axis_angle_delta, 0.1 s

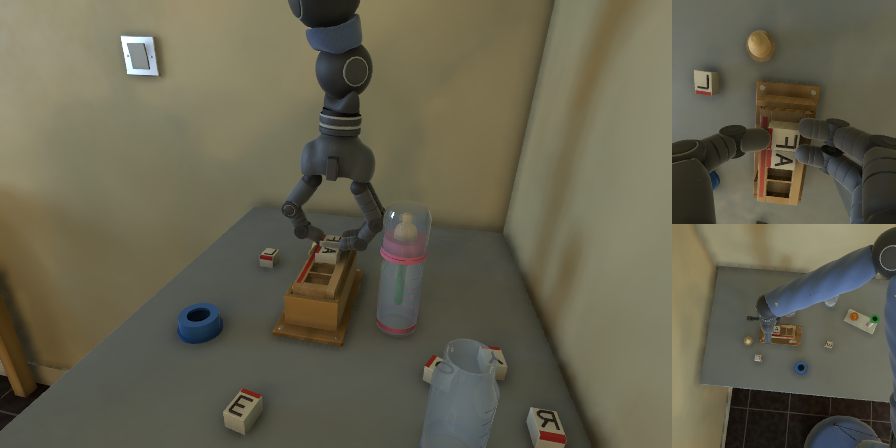R 642 -538 80, 0 4 -100, 21 -98 -4, 27, tips 0 -26 158, 15 24 159, -15 23 159. Base. Camera 123 -755 365, 85 34 -41, 39 -92 3

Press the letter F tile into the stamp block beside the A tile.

position: 0.1 0.0 -0.5; gripper: 1.2; thumb: 0.0 2.0 -1.1; index: 0.0 -1.7 -0.8; middle: 0.0 -1.7 -0.8
base: 0.0 0.0 0.0
